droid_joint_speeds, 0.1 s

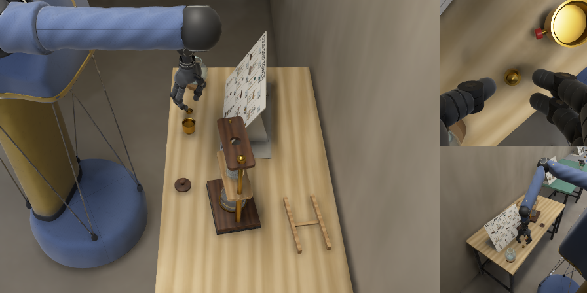R joints 97 -3 -122 114 -57 -6 -29, 492 161 77, 0 0 -100, -60 -80 0, 40, tips 0 -32 177, 15 30 178, -15 31 178. Torso joints 731. Base. Camera 925 -1182 1421, -15 64 -75, 97 23 1

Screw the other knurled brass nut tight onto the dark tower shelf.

[0.02, 0.00, 0.04, 0.03, -0.03, 0.01, 0.03, 0.74, 0.000, 0.000, 0.000, 0.000, 0.000, 0.000, 0.000, 0.000, 0.000, -0.028, 0.000, 0.000, 0.00]
